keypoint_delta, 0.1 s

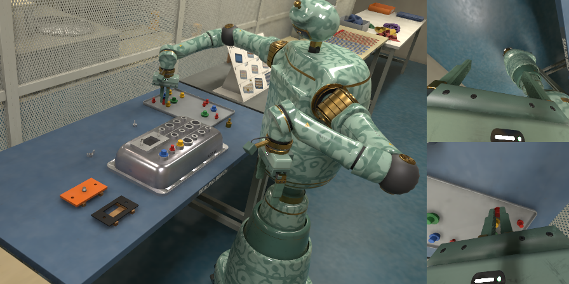R -109 781 1749, 0 100 0, -100 0 -1, 11. L 240 628 929, 0 100 0, -22 0 98, 110. Base. Camera 839, 7 48 87, 99 -15 0

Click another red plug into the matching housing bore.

R502476453491501500511501500 L500500499 B500500500
